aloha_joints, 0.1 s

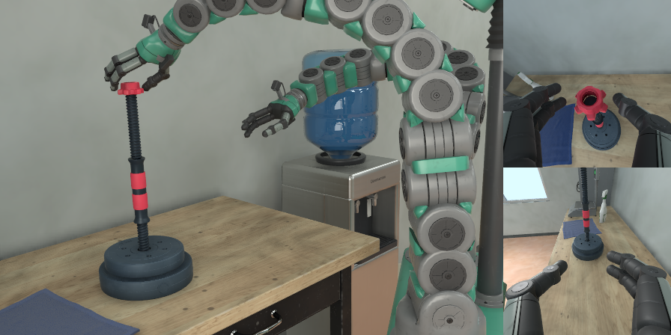R joints 11 -2 29 28 6 17 10, 521 -145 301, 45 80 -41, 87 -49 0, 58, tips 0 -38 145, 12 37 147, -12 37 147. L joints 12 2 -5 17 30 18 49, 694 175 459, 78 -18 -60, -37 -90 -21, 72, tips 0 47 145, 12 -46 147, -12 -39 147. Camera 53 1230 553, 32 -92 -23, -95 -32 -4
[0.206, 0.030, -0.084, 0.305, 0.531, 0.321, 0.862, 0.57, 0.000, 0.047, 0.145, 0.012, -0.046, 0.147, -0.012, -0.039, 0.147, 0.190, -0.029, 0.511, 0.496, 0.109, 0.301, 0.167, 0.46, 0.000, -0.038, 0.145, 0.012, 0.037, 0.147, -0.012, 0.037, 0.147]

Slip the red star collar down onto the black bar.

[0.206, 0.028, -0.084, 0.306, 0.531, 0.322, 0.862, 0.55, 0.000, 0.043, 0.145, 0.012, -0.042, 0.147, -0.012, -0.042, 0.147, 0.190, -0.029, 0.511, 0.496, 0.109, 0.301, 0.167, 0.46, 0.000, -0.038, 0.145, 0.012, 0.036, 0.147, -0.012, 0.037, 0.147]
